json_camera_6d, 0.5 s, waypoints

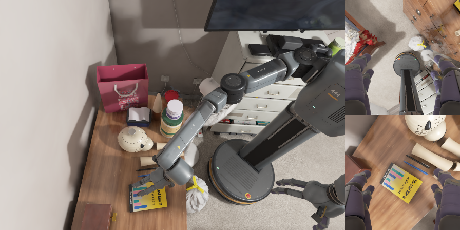R -95 298 956, -46 35 82, 71 -41 58, 151, tips 22 -87 176, 22 87 176, -22 87 176, -22 -87 176. L 467 334 756, -12 53 84, -71 -64 30, 151, tips 22 88 176, 22 -88 176, -22 -88 176, -22 88 176. Camera 1996, 12 -53 -84
{"right": {"position": [-0.095, 0.298, 0.956], "rotation": [-0.536, -0.842, 0.052, 0.705, -0.414, 0.575], "gripper": 0.151, "thumb": [0.022, -0.087, 0.176], "index": [0.022, 0.087, 0.176], "middle": [-0.022, 0.087, 0.176], "ring": [-0.022, -0.087, 0.176]}, "left": {"position": [0.467, 0.334, 0.756], "rotation": [-0.698, 0.554, -0.453, -0.705, -0.641, 0.302], "gripper": 0.151, "thumb": [0.022, 0.088, 0.176], "index": [0.022, -0.088, 0.176], "middle": [-0.022, -0.088, 0.176], "ring": [-0.022, 0.088, 0.176]}}

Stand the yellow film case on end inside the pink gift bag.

{"right": {"position": [-0.067, 0.352, 0.985], "rotation": [-0.605, -0.645, -0.468, 0.257, -0.714, 0.652], "gripper": 0.151, "thumb": [0.022, -0.087, 0.176], "index": [0.022, 0.087, 0.176], "middle": [-0.022, 0.087, 0.176], "ring": [-0.022, -0.087, 0.176]}, "left": {"position": [0.466, 0.334, 0.756], "rotation": [-0.698, 0.554, -0.454, -0.705, -0.641, 0.302], "gripper": 0.151, "thumb": [0.022, 0.088, 0.176], "index": [0.022, -0.088, 0.176], "middle": [-0.022, -0.088, 0.176], "ring": [-0.022, 0.088, 0.176]}}
